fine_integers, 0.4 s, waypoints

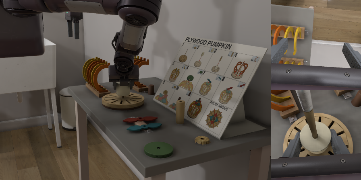R 438 9 834, 25 66 -71, 93 -36 0, 53. L 343 380 1006, 0 0 -100, 0 100 0, 110. Base. Camera -16 -1044 1146, 42 87 -28, 90 -44 0
43814,913,83385,-21062,-14476,-8737,5298,34314,38031,100612,0,-31396,25,11000,0,0,0

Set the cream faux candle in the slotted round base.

43814,897,81684,-21222,-14339,-8808,4254,34315,38068,100577,0,-31403,19,11000,-38,-79,-6
